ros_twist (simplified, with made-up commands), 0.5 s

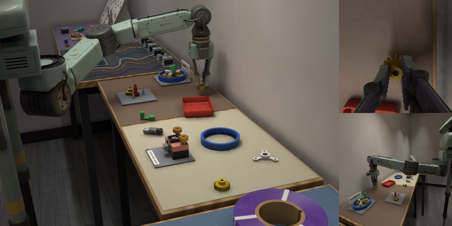R 788 249 57, 0 0 -100, 99 -12 0, 16. Base. Camera 248 -1211 592, 25 89 -39, 96 -29 -4

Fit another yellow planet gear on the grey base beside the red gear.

twist: {linear: {x: -0.013, y: 0.003, z: 0.024}, angular: {x: 0.01, y: -0.02, z: -0.01}}
gripper: {position: 0.009}
cmd_vel: {linear: {x: 0.000, y: 0.000}, angular: {z: 0.000}}
